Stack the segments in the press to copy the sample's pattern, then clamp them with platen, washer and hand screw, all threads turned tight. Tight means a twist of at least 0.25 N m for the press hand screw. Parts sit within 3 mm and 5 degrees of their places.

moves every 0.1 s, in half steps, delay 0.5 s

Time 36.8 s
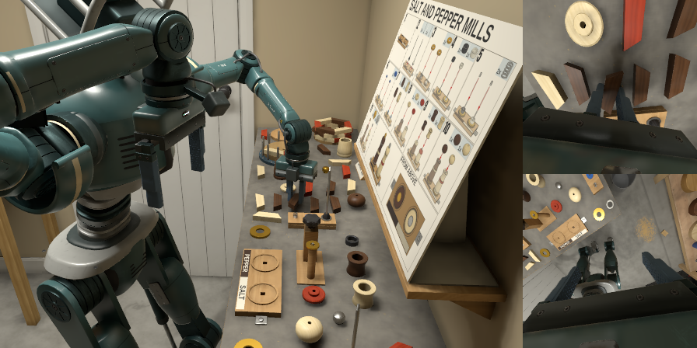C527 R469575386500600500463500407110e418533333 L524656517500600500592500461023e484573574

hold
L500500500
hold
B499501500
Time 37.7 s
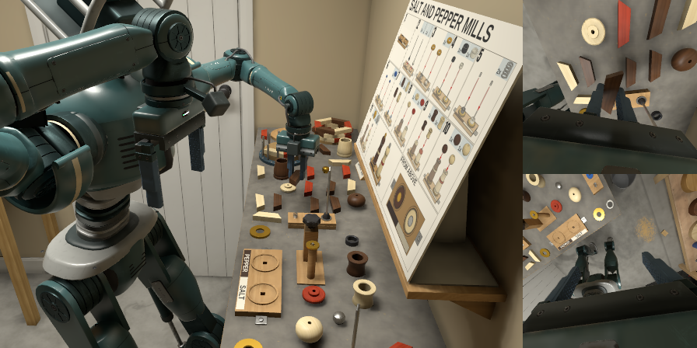C527 R469575386500600500463500407110e418533333 L524639517500600500592500460023e480572577

B486531507
B485534507
B485535507
B484535507
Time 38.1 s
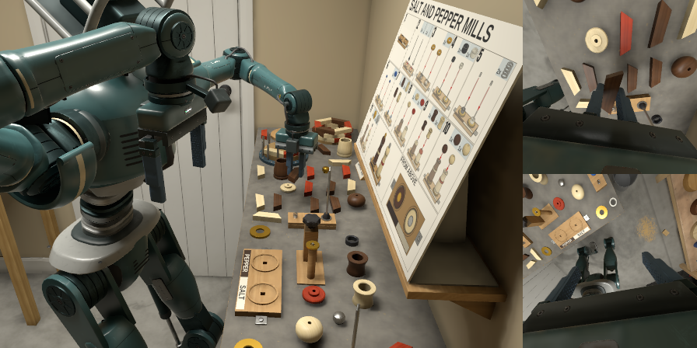C527 R469576393500600500464500407110e418533339 L523639524500600500592500461023e478572583

B485533507
B486531506
B488528506
B490523505
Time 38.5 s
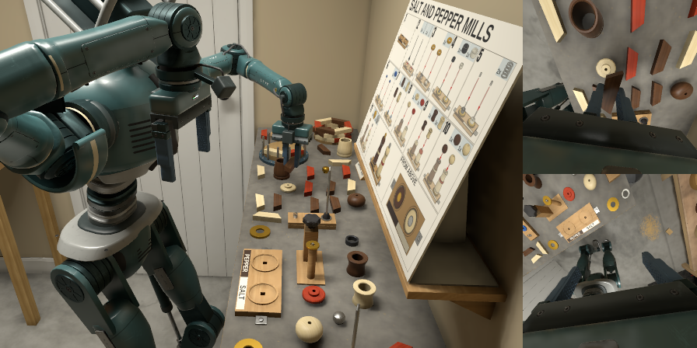C527 R469575410500600500466500406110e420533355 L521639542500600500593500463023e475572600

B492517504
B495511502
B498505501
hold
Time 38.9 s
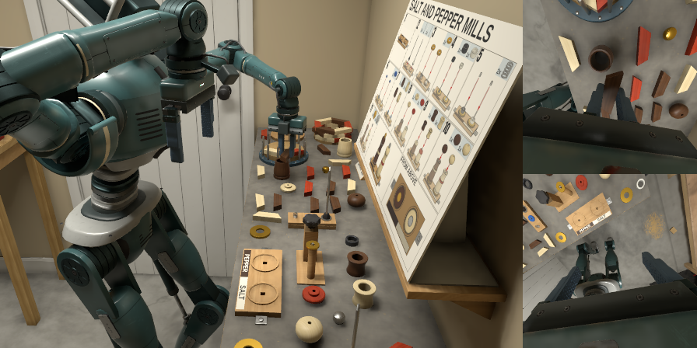C527 R469575424500600500468500405110e421533366 L519639557500600500594500465023e472572613

hold
hold
hold
hold
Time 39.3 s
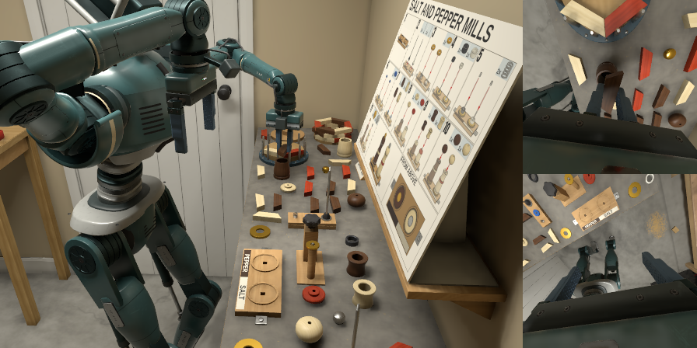C527 R469575432500600500469500405110e422533375 L517639566500600500594500466023e470572622

hold
L500500504500508500500
L498500510500520500500
L493502518500536500500
L490502526500554500500
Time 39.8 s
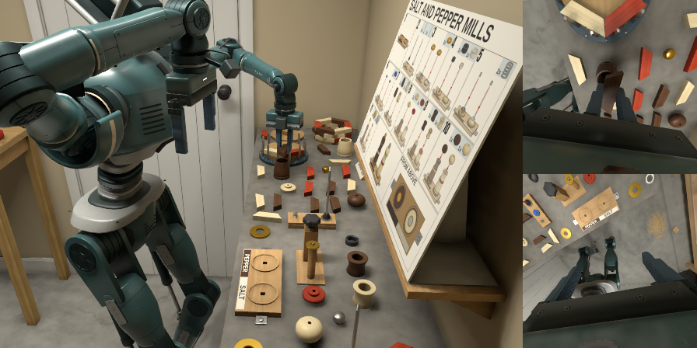C527 R469575432500600500469500405110e422533375 L518639565500600500594500466023e470572622

L487502539500574500500
L485502546500588500500
L483504551502598499500
L483504551502604499500e446514511
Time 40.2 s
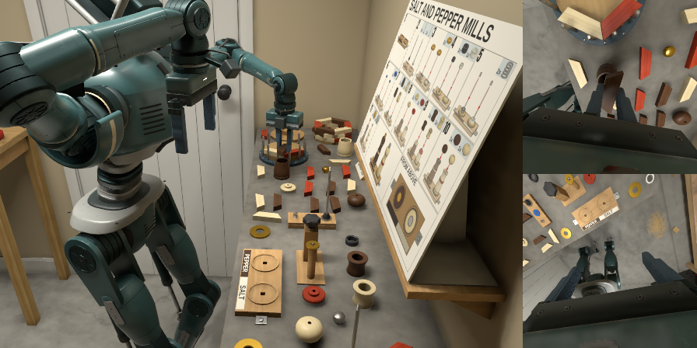C527 R469575432500600500469500405110e422533375 L517639567500600500590500456023e469572623

L483502551500606500500e445516509
L483502551500602500500e450514505
L481504552502604499500
L483504551502604499500
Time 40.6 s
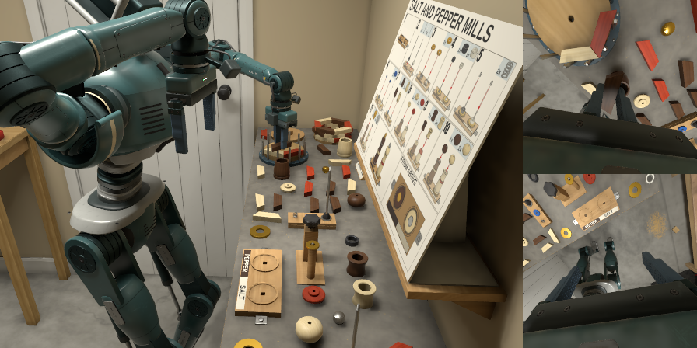C527 R469575432500600500469500405110e422533375 L514639575500600500553500415023e460574625

L483504551500604500500e459502501
L483504551501604502500e459504501
L483502551503602501500e462504499
L484502549502598499500e466500498
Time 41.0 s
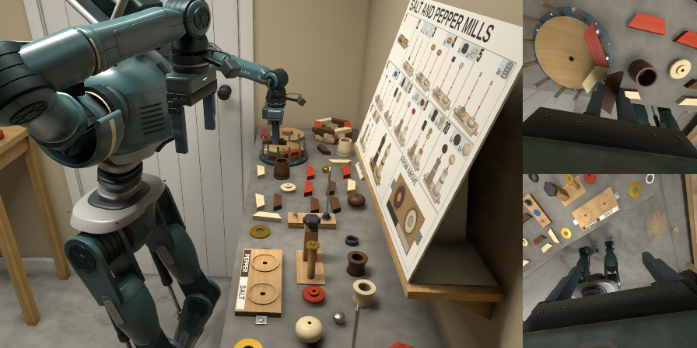C527 R469575432500600500469500405110e422533375 L510640588500600500470500404023e446577627

L486504541500584500500e471500498
L488504532500566500500e481498497
L494506520501544502500e491498500
L497506512501526502500
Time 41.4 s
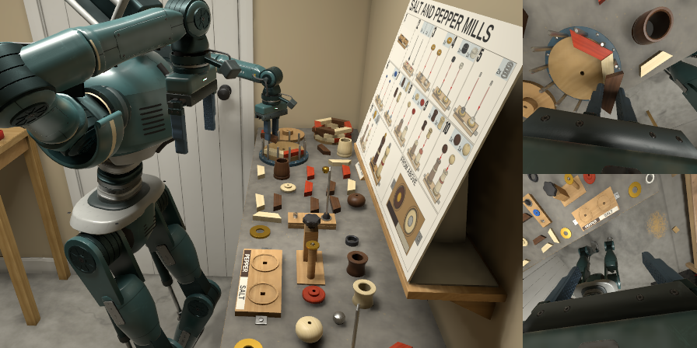C527 R469575432500600500469500405110e422533375 L507641597500600500418500443023e439577628

L499504507500512500500
hold
hold
hold
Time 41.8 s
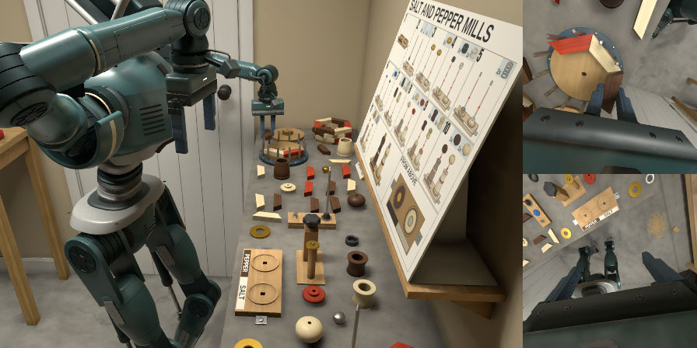C527 R469575432500600500469500405110e422533375 L504642605500600500400500496023e433577627

hold
L500500500500502500500
hold
hold
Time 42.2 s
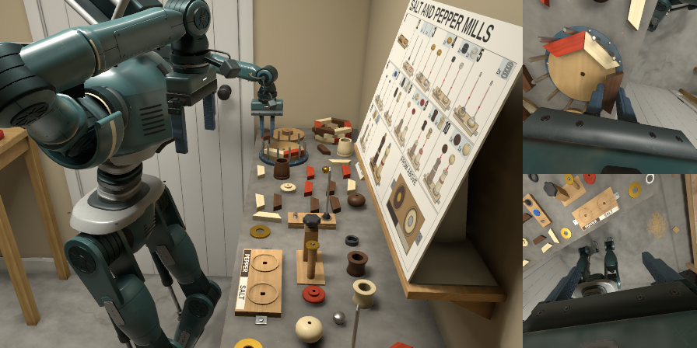C527 R469575432500600500469500405110e422533375 L504642607500600500400500504023e432577627

L503508503
L505518507
L503534507500502500500
L500548504
L499542498
L498530496e504504500
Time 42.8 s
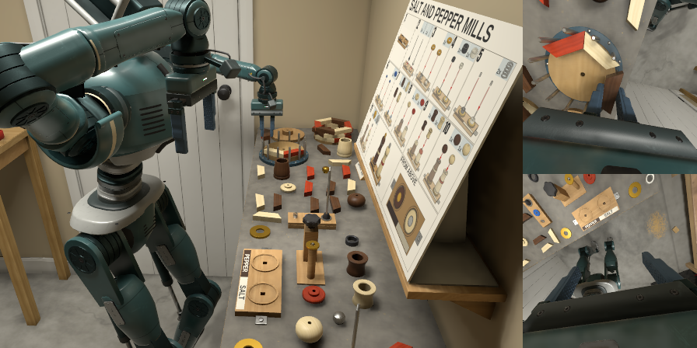C527 R469575432500600500469500405110e422533375 L504643607500600500400500505023e432577627

L498518495
L498512495
hold
L499502498
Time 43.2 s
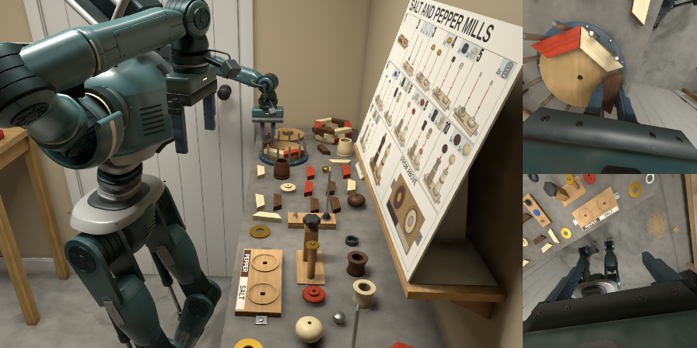C527 R469575432500600500469500405110e422533375 L505651608499600500400499506023e435576627

hold
hold
hold
L500500500500500500513
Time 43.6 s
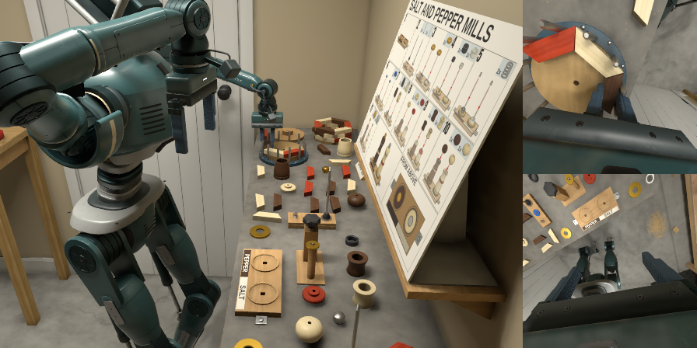C527 R469575432500600500469500405110e422533375 L504654607500600500400500506023e435577627

hold
hold
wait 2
L500500500
hold
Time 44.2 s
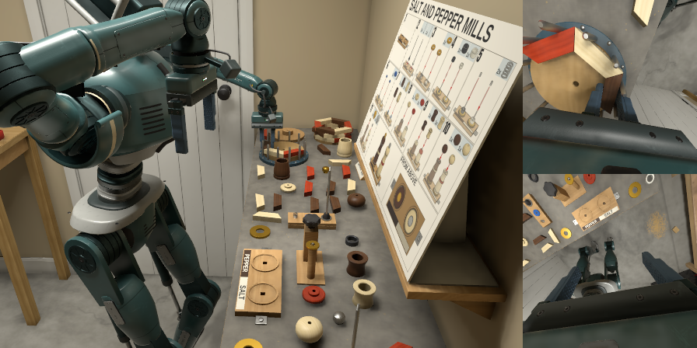C527 R469575432500600500469500405110e422533375 L504654607500600500400500506030e435577627

hold
L500488500
L501472502
L499452512
L499442527e477504497
L496452554500498500500e474506496
L495470583e474506496
L492488611501498502500e481502497
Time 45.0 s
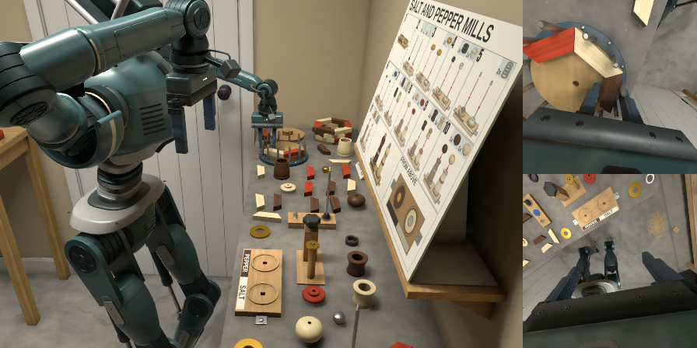C527 R469575432500600500469500405110e422533375 L504653607500600500400500506036e435577627

L491496629503496501500e493500499
L492502635502496499500e500498500
L492504630e512502501
L492510615502498499500e519502503
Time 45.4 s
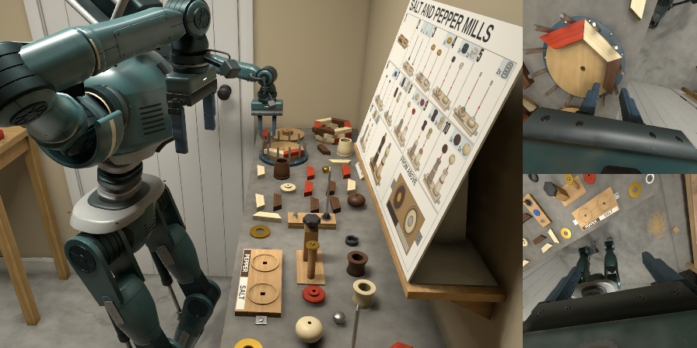C527 R469576432500600500469500405110e422533375 L504642615500600500400500505036e429577627

L493520588503498501500e526500504
L496526556e521504502
L502524523
L501516506
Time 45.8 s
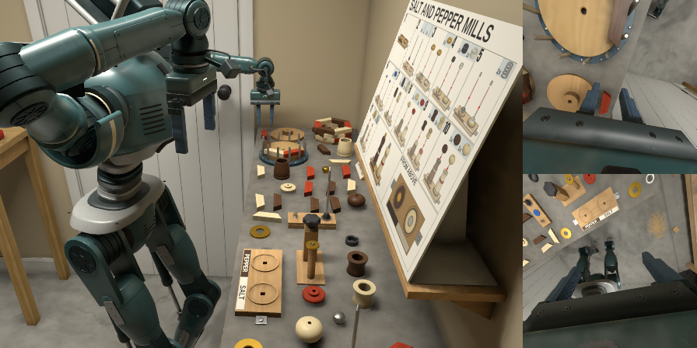C527 R469575432500600500469500405110e422533375 L502641638500600500400500503036e428577626

hold
hold
hold
hold
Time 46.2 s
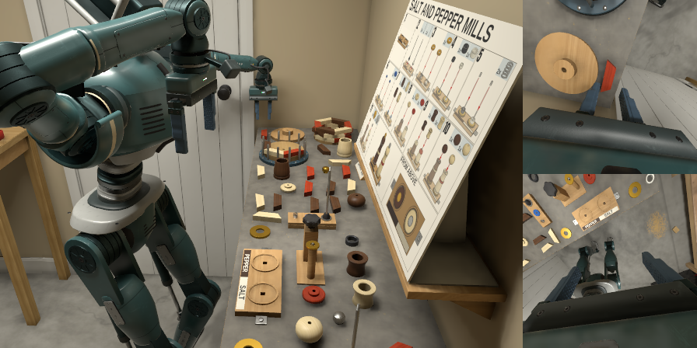C527 R469575432500600500469500405110e422533375 L501645657500600499400500502036e433578627

L502512499500498500493
L504524498
L505534498498500501500
L503540497
